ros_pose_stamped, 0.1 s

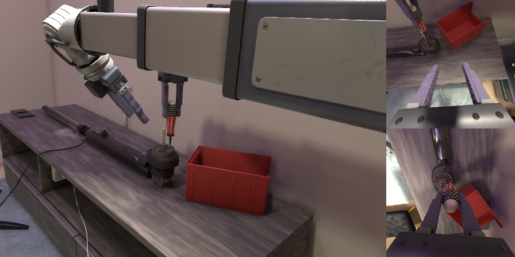R 802 -166 239, 0 -1 -100, -25 -97 1, 33. L 698 40 291, 0 -63 -78, -100 1 0, 50. Camera 133 440 493, 65 -69 -32, -71 -70 6
right_pose: {position: {x: 0.8024, y: -0.1660, z: 0.2390}, orientation: {x: 0.992, y: -0.127, z: 0.000, w: 0.003}}
right_gripper: {position: 0.0326}
left_pose: {position: {x: 0.6976, y: 0.0403, z: 0.2915}, orientation: {x: 0.665, y: -0.669, z: 0.234, w: 0.237}}
left_gripper: {position: 0.0505}

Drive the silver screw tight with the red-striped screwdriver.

right_pose: {position: {x: 0.8031, y: -0.1651, z: 0.2375}, orientation: {x: 0.927, y: -0.375, z: 0.000, w: 0.003}}
right_gripper: {position: 0.0012}
left_pose: {position: {x: 0.6983, y: 0.0401, z: 0.2905}, orientation: {x: 0.665, y: -0.668, z: 0.234, w: 0.237}}
